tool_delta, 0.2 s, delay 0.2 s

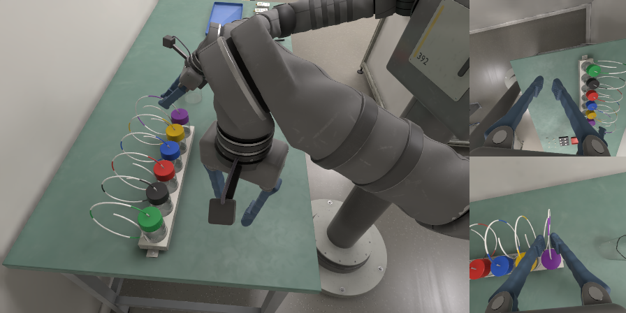R -185 534 652, -64 76 5, 7 0 100, 13. L 19 398 219, 0 100 0, -91 0 41, 20. Camera 1490, 3 77 64, 100 -3 0

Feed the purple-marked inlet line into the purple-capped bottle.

R523498508500477500500 L500500500
